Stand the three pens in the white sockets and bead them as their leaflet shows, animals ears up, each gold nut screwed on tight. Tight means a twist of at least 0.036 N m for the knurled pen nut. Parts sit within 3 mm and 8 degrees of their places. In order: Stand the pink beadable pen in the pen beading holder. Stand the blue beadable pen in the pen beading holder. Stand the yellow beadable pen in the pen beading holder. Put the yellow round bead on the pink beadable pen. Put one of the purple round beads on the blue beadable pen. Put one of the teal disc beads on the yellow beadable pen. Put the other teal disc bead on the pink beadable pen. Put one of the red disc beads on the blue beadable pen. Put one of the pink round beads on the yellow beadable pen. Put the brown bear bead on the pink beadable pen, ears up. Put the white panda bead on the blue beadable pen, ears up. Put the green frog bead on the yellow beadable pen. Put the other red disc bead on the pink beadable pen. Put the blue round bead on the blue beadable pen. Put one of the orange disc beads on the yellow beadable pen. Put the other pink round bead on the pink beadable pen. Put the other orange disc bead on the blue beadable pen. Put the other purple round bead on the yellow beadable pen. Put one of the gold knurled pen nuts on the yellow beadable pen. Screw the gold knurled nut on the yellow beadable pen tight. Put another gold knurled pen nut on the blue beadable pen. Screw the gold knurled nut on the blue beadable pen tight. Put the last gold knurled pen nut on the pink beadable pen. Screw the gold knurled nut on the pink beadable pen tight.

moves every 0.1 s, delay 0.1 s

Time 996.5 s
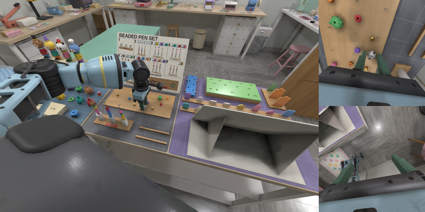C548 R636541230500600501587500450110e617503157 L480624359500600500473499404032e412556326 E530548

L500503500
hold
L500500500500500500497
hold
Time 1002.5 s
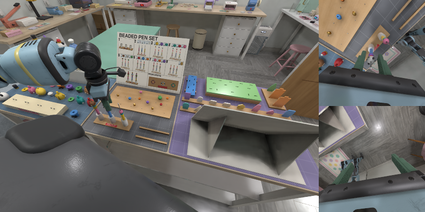C548 R636541230500600501587500450110e617503157 L449599339500600500522500402035e379544306 E530548

L543507530501478500500
L541511531501475500500
L541511532501474500500
L541511532501474500500
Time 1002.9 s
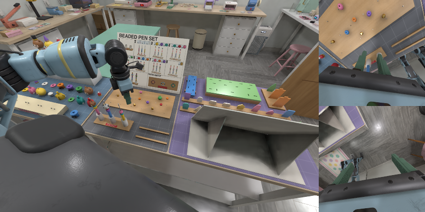C548 R636542230500600500587500450110e617503157 L466602351500600500550500413032e396546319 E530548

L542511532501474500500e546505519
L542512533501474500500e548505516
L541513533501475500500e550505513
L538518530501479500500
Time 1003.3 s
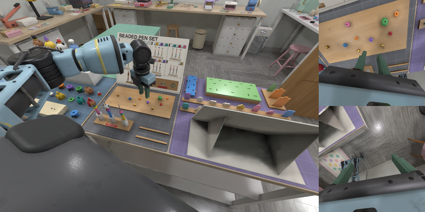C548 R636542230500600501587500450110e617503157 L485606365500600500579500439032e417549328 E530548

L535524527501484499500
L527526520501490499500
L516521513501495500500
L507513507
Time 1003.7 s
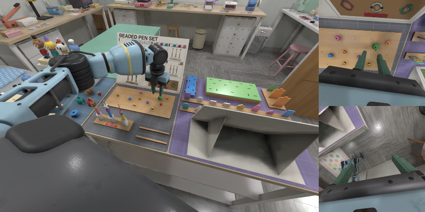C548 R636542230500600500587500450110e617503157 L499615376500600499591500460032e436554331 E530548

L503507503
hold
hold
hold
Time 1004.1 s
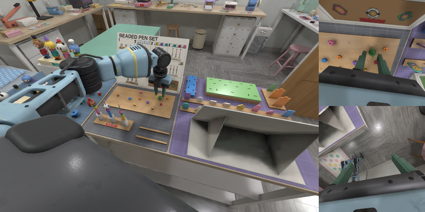C548 R636542230500600501587500450110e617503157 L501619377500600500592500461032e441555331 E530548

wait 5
L500505500
L500509499
L501512498
L501512499
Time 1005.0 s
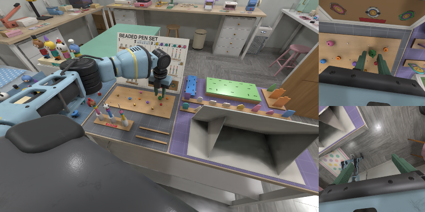C548 R636542230500600501587500450110e617503157 L501621377500600500592500461032e441556330 E530548

L500511500
L500508500500500500497
L500505500
L500502500500500500497
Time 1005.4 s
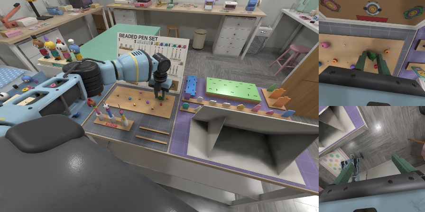C548 R636542230500600501587500450110e617503157 L502625377500600500592500461028e441559330 E530548

hold
L500500499500500500497
hold
L500500500500500500497
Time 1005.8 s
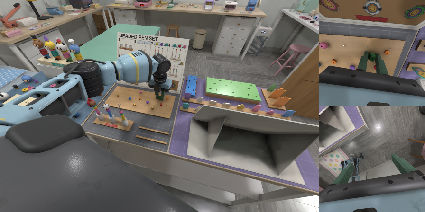C548 R636542230500600501587500450110e617503157 L502626377500600500592500461022e441559330 E530548

hold
L500500500500500500497
hold
L500499500
L500492500
L500483499500498500500
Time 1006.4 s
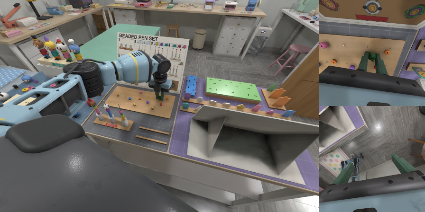C548 R636542230500600501587500450110e617503157 L502626377500600500592500461021e441559330 E530548

L496470496500493500500e488484503
L490462491500487500500e479480503
L482462484500478500500e469482501
L477467477500470500500
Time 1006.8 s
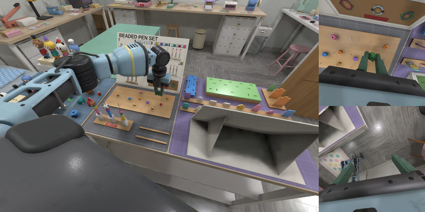C548 R636541230500600501587500450110e617503157 L500614375500600500595500470021e436553331 E530548

L474471475500466500500
L474473474500465500500
L473474474499464500500
L473474473499464501500
